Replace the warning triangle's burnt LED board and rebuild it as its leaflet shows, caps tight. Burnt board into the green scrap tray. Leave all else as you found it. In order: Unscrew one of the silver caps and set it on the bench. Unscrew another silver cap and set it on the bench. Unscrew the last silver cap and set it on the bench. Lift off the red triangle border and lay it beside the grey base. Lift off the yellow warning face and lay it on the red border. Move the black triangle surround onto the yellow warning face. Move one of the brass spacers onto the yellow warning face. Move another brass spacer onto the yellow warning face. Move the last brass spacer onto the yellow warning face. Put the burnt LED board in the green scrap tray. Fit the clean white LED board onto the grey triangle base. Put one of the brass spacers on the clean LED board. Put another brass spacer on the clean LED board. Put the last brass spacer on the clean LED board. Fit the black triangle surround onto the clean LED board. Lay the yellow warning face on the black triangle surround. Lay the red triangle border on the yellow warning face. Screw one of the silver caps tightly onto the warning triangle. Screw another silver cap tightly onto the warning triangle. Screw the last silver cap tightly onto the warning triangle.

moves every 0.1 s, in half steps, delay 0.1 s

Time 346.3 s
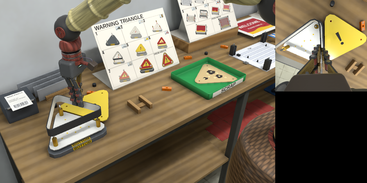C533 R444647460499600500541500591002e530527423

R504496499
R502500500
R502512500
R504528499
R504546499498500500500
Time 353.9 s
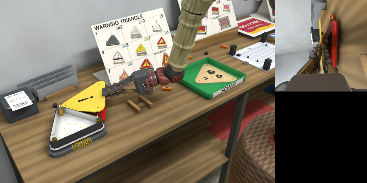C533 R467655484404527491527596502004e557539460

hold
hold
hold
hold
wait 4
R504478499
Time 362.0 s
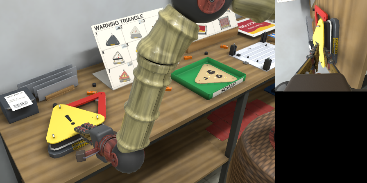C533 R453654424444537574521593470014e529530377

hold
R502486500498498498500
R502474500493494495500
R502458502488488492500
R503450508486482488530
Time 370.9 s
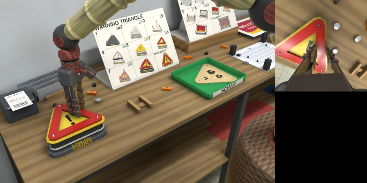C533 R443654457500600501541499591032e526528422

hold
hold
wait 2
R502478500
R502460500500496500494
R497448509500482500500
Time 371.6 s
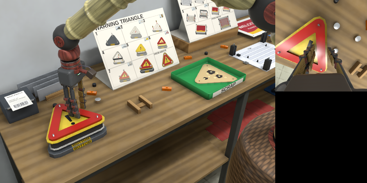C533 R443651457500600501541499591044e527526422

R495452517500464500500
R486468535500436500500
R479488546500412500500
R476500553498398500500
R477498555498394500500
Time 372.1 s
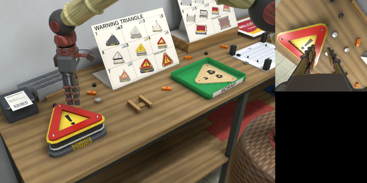C533 R440644463500600501498499600038e526528425

R477494555500390502500
R479498554500392502500
R479510546500406502500
R484528537500426502500
R492556522500456502500
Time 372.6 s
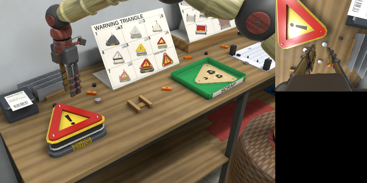C533 R433646478500600500414501552038e521542434

R499576508500480502500
R504568499
R504544499
R504516499
hold
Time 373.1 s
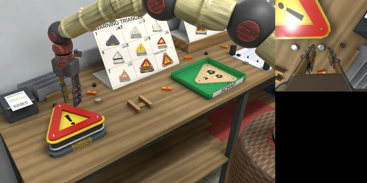C533 R432661481500600499408500539038e519550436

hold
R504506499
R504516499
R504528499
R502530500502500500500
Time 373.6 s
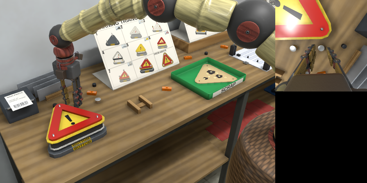C533 R432664481500600500408500539038e518553436

R502526500
R502516498500500500479
R504508499
R504502499
hold
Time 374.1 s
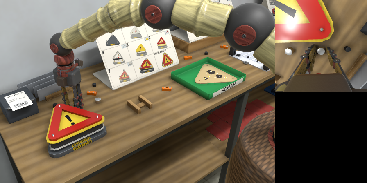C533 R432670481501600500408501539038e517557436

hold
hold
hold
hold
hold
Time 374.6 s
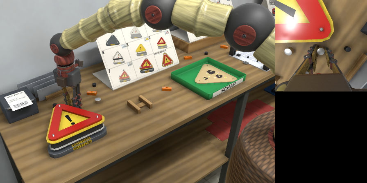C533 R432670481500600500408500539024e517557436

hold
R504480499500500502504
R504460499
R504430499
R504410497500498498500
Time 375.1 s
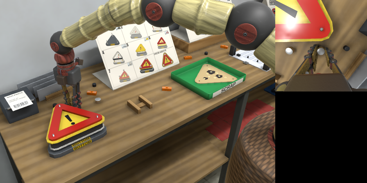C533 R432666481499600500408499539024e518551436

R501398496500492498500
R499402492500482498500
R495430483500458500500
R489460471500432500500
R485486462500410500500
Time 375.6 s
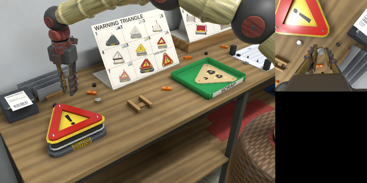C533 R431645479500600500403500524024e521542433

R480490457500400500500
R482492456498398500500
R485492458498400500500
R490500463498414500500
R491506471500432502500
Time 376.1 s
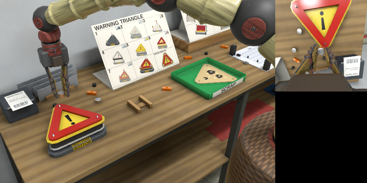C533 R425643468500600500424500435024e518542427

R497516482500460502500
R501522492498482500500
R504516497
hold
hold
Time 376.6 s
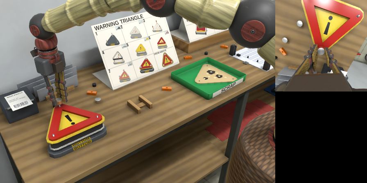C533 R424648465500600499443500418024e516545426

R504494499502500502500
R504496499
hold
hold
hold
hold
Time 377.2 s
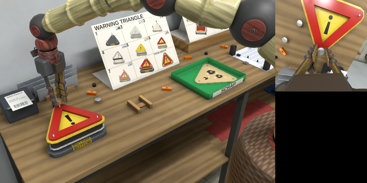C533 R424648465500600500443500418024e517544426

R506496499
hold
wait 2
R504498499
R504502499
R504506499
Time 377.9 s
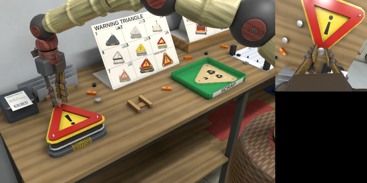C533 R424648465500600500443500418024e517544426

R502508500
R502506500
R504504497
R504502499500500500500
R504498499
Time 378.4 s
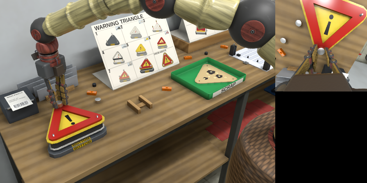C533 R424651465500600500443500418024e516545426

hold
hold
R504498499500546500500
R504498499500592500500
R504498499500614500500
R504498499502616500500
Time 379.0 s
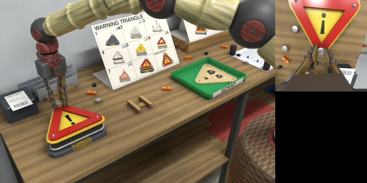C533 R424651465500600500414500448024e516546426

R504498499502616498500
R504498499500616498500
R504498499500616500500
R504498499500616500500
R504498499500616498500
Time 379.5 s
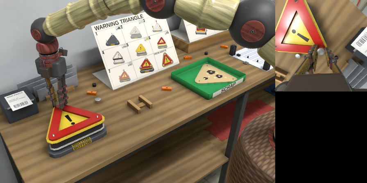C533 R424651465499600500408499539024e516545426

R504498499500616498500
R504498499500616500500
R504498499500616500500
R504498499500616500500
R504498499500614500500
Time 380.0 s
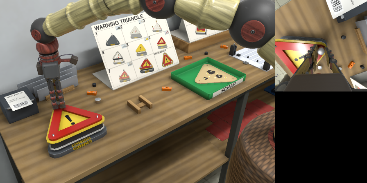C533 R424651465500600500488500599024e516546426

R504498499500614500500
R504498497500616500500
R504498497500616500500
R504498497500616500500
R504498499500616500500
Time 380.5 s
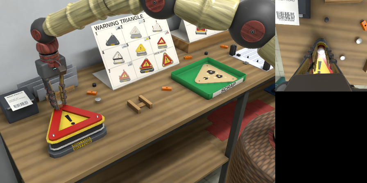C533 R424651465500600500586500552024e516546426

R504498499500616500500
R504498499500616500500
R502498500502616500500
R502498500502616500500
R502498500500616500500
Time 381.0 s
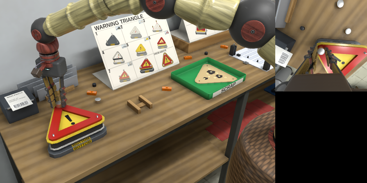C533 R424651465500600500587500451024e516546426

R502498500500616500500
R502498500500616500510
R502498500502616500509
R504498499502600500500
R504498499500522500500
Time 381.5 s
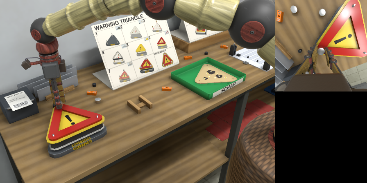C533 R424651465500600500502500400024e516547427

R504496499500438502500
R502494500500394502500
R504494499500384502500
R504494499500384500500
R504494499500384500500
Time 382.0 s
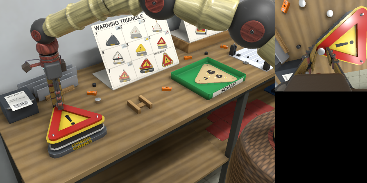C533 R424652465500600500552500415033e516546426

R502494500500384500500
R504496499498384500500
R504496499498384500500
R504496499498384500500
R504494499500384502500
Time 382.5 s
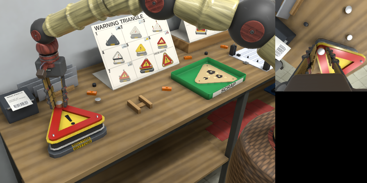C533 R424652465500600500599500513033e516546427

R504496499500384502500
R504496497500386500500
R502496500500386500500
R502496500500384500500
R504494499500384500500
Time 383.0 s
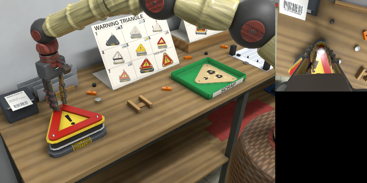C533 R424652465500600500538500592033e516546426

R504494499500384500500
R504494499498384500500
R504496499498384500500
R504498499500384500500
R504498499500386502500
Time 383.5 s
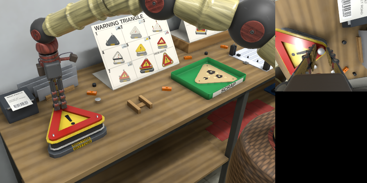C533 R424651465500600500439500579033e516546426

R504496497500386502500
R504494499500384500500
R504494499500384500500
R504496499498384500500
R504496499498384500484
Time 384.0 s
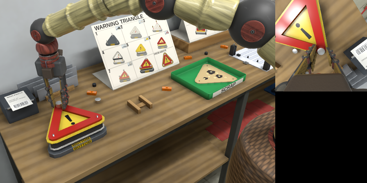C533 R424651465500600500400500497033e516546426

R504496499500384500500
R504496499500392502500
R504496497500432502500
R504494499500474500500
hold
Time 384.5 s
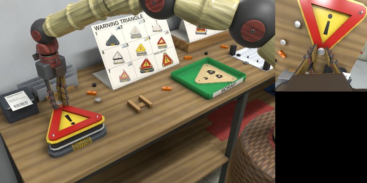C533 R424652465500600501443500418024e516546426

hold
hold
R504494499500500500504
hold
hold
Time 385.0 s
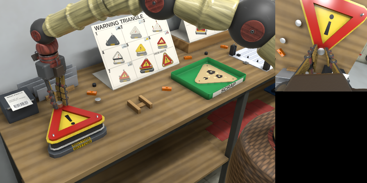C533 R424652465500600500443500418024e516546426

hold
hold
R504492499
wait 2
R504492499500546500500
R504492499500594500500
R504492499500616500500
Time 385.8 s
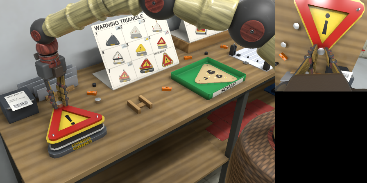C533 R424652465500600500420500440024e516546426

R504492499500616500500
R504492499502614500500
R504492499502614500500
R504492499502616500500
R504492499502616500500
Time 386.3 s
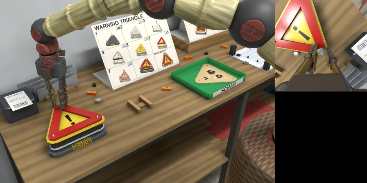C533 R424652465500600500408500539024e516546426

R504492499502616500500
R504492499500616500500
R504492499500616500500
R504492499500616500500
R504492499500616500500
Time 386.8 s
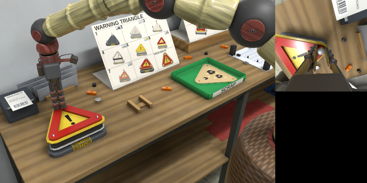C533 R424652465500600500488500599024e516546426

R504492499500616500500
R504492499500616498500
R504492497500616498500
R504492497500616500500
R504492497502616500500
